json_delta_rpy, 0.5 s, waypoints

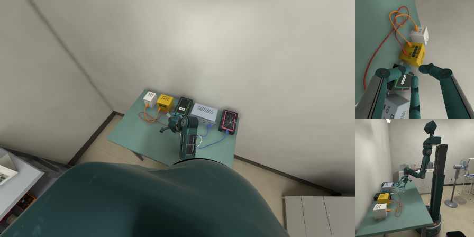R 444 292 151, 53 72 -44, 62 2 78, 22, tips 0 -19 152, 17 10 152, -17 10 153. Base. Head 30 57. Camera 91 35 783, 47 27 -84, 50 -87 0

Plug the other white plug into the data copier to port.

{"arm": {"position": {"x": -9.8, "y": -23.8, "z": -14.0}, "rotation": {"roll": 11.7, "pitch": 27.9, "yaw": -13.6}, "thumb": {"thumb_x": 0.0, "thumb_y": 0.6, "thumb_z": 0.5}, "index": {"index_x": 0.5, "index_y": -0.3, "index_z": 0.1}, "middle": {"middle_x": -0.5, "middle_y": -0.3, "middle_z": 0.1}}, "base": {"forward": 0.7, "left": 0.0, "turn_left": 0.0}}
